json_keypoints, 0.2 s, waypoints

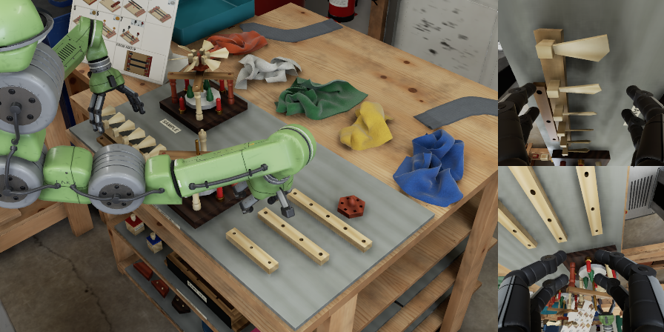R 453 -319 1022, 13 49 -86, -97 26 0, 36, tips 19 -26 146, 18 26 147, -18 26 147, -18 -26 147. L 473 284 916, -1 -29 -96, 100 -2 0, 119, tips 18 68 147, 18 -67 147, -18 -67 147, -18 67 147. Base. Camera -177 -999 1885, 51 57 -64, 73 -68 -2
{"right": {"points": [436.7, -377.4, 1125.6, 479.4, -325.9, 1022.2, 425.6, -311.4, 1022.2], "thumb": [18.8, -25.8, 146.0], "index": [18.4, 25.9, 146.7], "middle": [-18.4, 25.7, 146.8], "ring": [-18.4, -26.0, 146.9]}, "left": {"points": [474.1, 318.7, 1030.6, 543.1, 282.4, 915.7, 403.7, 285.1, 915.8], "thumb": [18.4, 67.9, 146.6], "index": [18.4, -67.5, 146.9], "middle": [-18.4, -67.5, 146.9], "ring": [-18.4, 67.5, 146.9]}, "base": [0.0, 0.0, 0.000]}

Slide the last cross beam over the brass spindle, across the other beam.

{"right": {"points": [437.0, -376.5, 1126.3, 479.2, -325.4, 1022.5, 425.8, -311.0, 1022.6], "thumb": [18.8, -26.0, 146.1], "index": [18.4, 25.8, 146.7], "middle": [-18.4, 25.6, 146.8], "ring": [-18.4, -25.9, 147.0]}, "left": {"points": [473.8, 319.4, 1030.5, 542.9, 282.9, 915.7, 403.4, 285.7, 915.8], "thumb": [18.4, 67.8, 146.6], "index": [18.4, -67.9, 146.8], "middle": [-18.4, -67.9, 146.8], "ring": [-18.4, 67.8, 146.8]}, "base": [0.1, 0.0, 0.000]}
